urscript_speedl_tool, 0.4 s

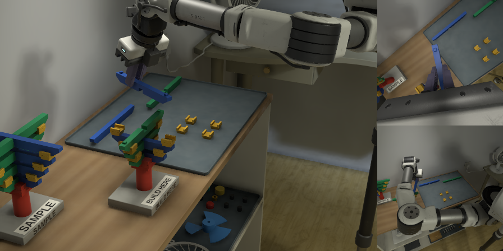R -124 579 1354, -25 92 29, 75 0 67, 13. Base. Camera 814, 0 46 89, 100 -1 0

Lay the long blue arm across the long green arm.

speedl(in_tool([-0.131, -0.135, -0.024, 0.26, -0.01, -0.64]), a=5)
rq_move(255)
set_base([0.000, 0.000, 0.000])
